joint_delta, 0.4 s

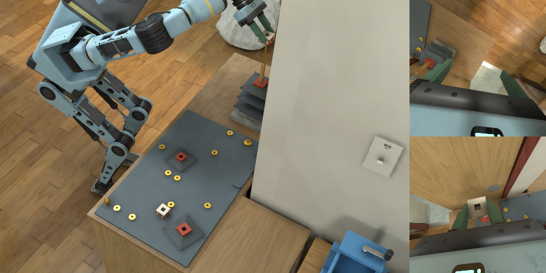R joints 152 7 -95 65 -109 89 73, 691 -64 1142, 70 -23 -68, -31 -95 0, 39. L joints 150 22 -84 64 108 -115 48, 567 162 1130, 0 0 -100, 0 100 0, 110. Torso joints 316. Base. Camera 854 -1401 2143, -17 64 -75, 96 29 2

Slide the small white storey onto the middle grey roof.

R459523479569465478561491
